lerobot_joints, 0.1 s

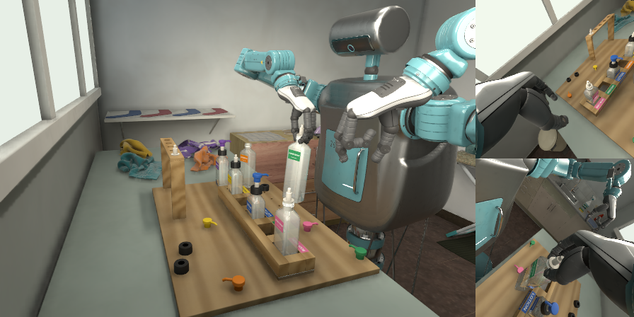R joints 123 23 -92 115 117 -51 -4, 324 49 276, 0 0 -100, -8 100 0, 18, tips 15 30 124, 24 63 125, 6 62 125. L joints 88 91 -48 120 107 -79 20, 386 347 312, -6 -20 -98, -95 30 0, 25, tips 15 -19 124, 15 -74 125, 7 -44 74. Torso joints 299. Base. Camera 749 745 447, -32 -90 -28, -94 33 2
{"right_j1.pos": 122.8, "right_j2.pos": 23.2, "right_j3.pos": -91.6, "right_j4.pos": 115.4, "right_j5.pos": 117.1, "right_j6.pos": -50.9, "right_j7.pos": -4.1, "right_grip.pos": 18, "right_thumb_x.pos": 15.0, "right_thumb_y.pos": 30.1, "right_thumb_z.pos": 124.1, "right_index_x.pos": 23.9, "right_index_y.pos": 63.2, "right_index_z.pos": 125.4, "right_middle_x.pos": 5.7, "right_middle_y.pos": 62.3, "right_middle_z.pos": 124.6, "left_j1.pos": 88.2, "left_j2.pos": 91.3, "left_j3.pos": -48.4, "left_j4.pos": 120.4, "left_j5.pos": 107.4, "left_j6.pos": -78.6, "left_j7.pos": 19.8, "left_grip.pos": 26, "left_thumb_x.pos": 14.8, "left_thumb_y.pos": -18.7, "left_thumb_z.pos": 124.1, "left_index_x.pos": 14.9, "left_index_y.pos": -74.5, "left_index_z.pos": 125.2, "left_middle_x.pos": 6.6, "left_middle_y.pos": -43.7, "left_middle_z.pos": 74.2, "t1.pos": 298.9, "forward.pos": 0.0, "left.pos": 0.0, "turn_left.pos": 0.0}

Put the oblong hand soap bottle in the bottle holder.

{"right_j1.pos": 124.5, "right_j2.pos": 18.6, "right_j3.pos": -91.8, "right_j4.pos": 105.7, "right_j5.pos": 116.7, "right_j6.pos": -52.8, "right_j7.pos": -0.7, "right_grip.pos": 3, "right_thumb_x.pos": 17.0, "right_thumb_y.pos": 49.1, "right_thumb_z.pos": 118.6, "right_index_x.pos": 22.1, "right_index_y.pos": 53.1, "right_index_z.pos": 122.4, "right_middle_x.pos": 5.5, "right_middle_y.pos": 55.8, "right_middle_z.pos": 122.1, "left_j1.pos": 88.2, "left_j2.pos": 91.3, "left_j3.pos": -48.4, "left_j4.pos": 120.3, "left_j5.pos": 107.4, "left_j6.pos": -78.6, "left_j7.pos": 19.8, "left_grip.pos": 26, "left_thumb_x.pos": 14.6, "left_thumb_y.pos": -18.5, "left_thumb_z.pos": 124.1, "left_index_x.pos": 14.8, "left_index_y.pos": -74.3, "left_index_z.pos": 124.9, "left_middle_x.pos": 6.6, "left_middle_y.pos": -43.9, "left_middle_z.pos": 73.6, "t1.pos": 298.9, "forward.pos": 0.0, "left.pos": 0.0, "turn_left.pos": 0.0}
